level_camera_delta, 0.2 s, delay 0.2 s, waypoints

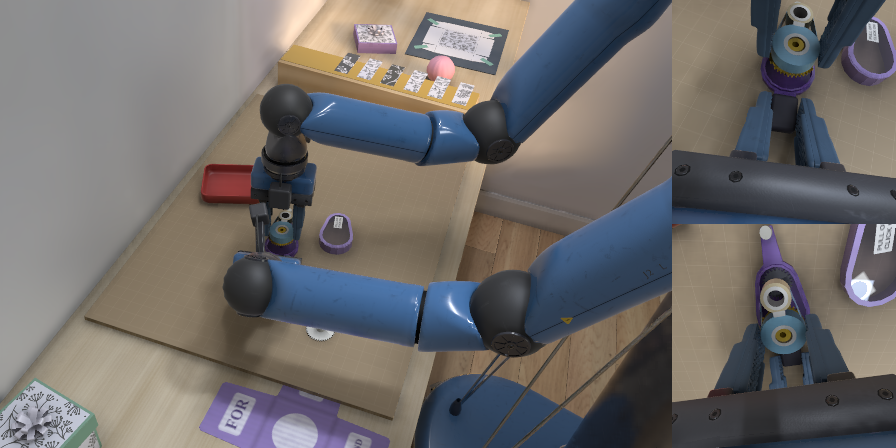R -33 751 761, -1 100 -4, 99 0 -10, 40. L -39 779 705, 9 64 76, 99 0 -11, 25. Base. Camera 1629, 5 69 72, 100 -7 0

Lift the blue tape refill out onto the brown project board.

R500489499500500501497 L500500500500499500539 B500500500
